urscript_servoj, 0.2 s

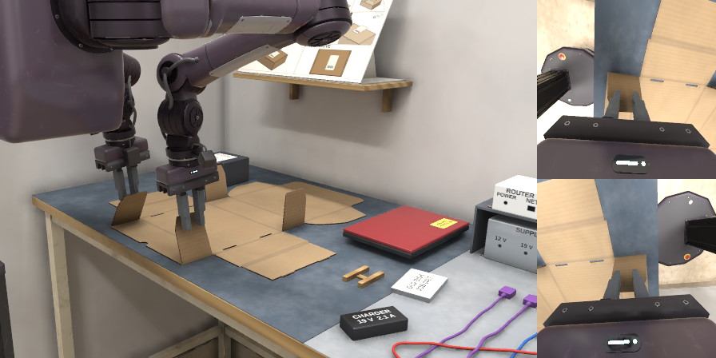R joints 92 14 -115 120 -70 -16 110, 318 -34 877, 10 -2 -99, -99 11 -10, 20. L joints 86 59 -113 131 -69 -25 70, 330 208 877, 11 1 -99, 99 2 11, 20. Torso joints 769. Base. Camera -324 -821 1239, 71 65 -26, 68 -73 2
servoj([1.6051, 0.2490, -2.0110, 2.0932, -1.2174, -0.2785, 1.9261]) # right
rq_move(208) # right
servoj([1.5036, 1.0287, -1.9649, 2.2891, -1.2071, -0.4279, 1.2226]) # left
rq_move(208) # left
set_torso([0.769])
set_base([0.000, 0.000, 0.0000])

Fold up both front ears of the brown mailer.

servoj([1.5329, 0.1630, -2.0339, 1.9761, -1.1843, -0.3136, 1.9018]) # right
servoj([1.4233, 0.9170, -1.9778, 2.2216, -1.1572, -0.4919, 1.2568]) # left
set_base([0.000, 0.000, 0.0002])
